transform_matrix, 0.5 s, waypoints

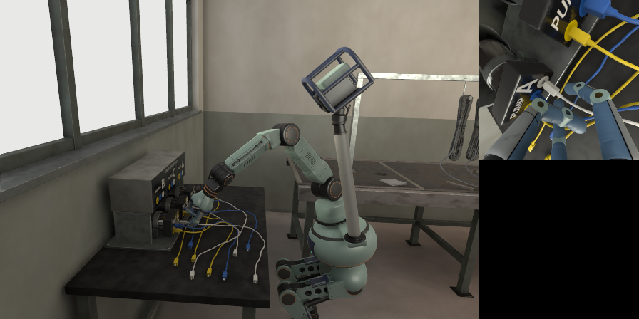R 610 301 50, 56 1 -83, -83 0 -56, 28, tips 0 29 102, 17 9 147, -17 9 147. Base. Camera 343 1421 599, 5 -97 -24, -100 -6 3
matrix: 0.002 -0.831 0.557 0.610 -1.000 0.004 0.010 0.301 -0.011 -0.557 -0.831 0.050; gripper: 0.028; thumb: 0.000 0.029 0.102; index: 0.017 0.009 0.147; middle: -0.017 0.009 0.147
base: 0.000 0.000 0.000

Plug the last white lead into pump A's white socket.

matrix: -0.007 -0.826 0.564 0.609 -1.000 0.012 0.005 0.301 -0.011 -0.564 -0.826 0.049; gripper: 0.015; index: 0.006 0.003 0.145; middle: -0.006 0.003 0.146
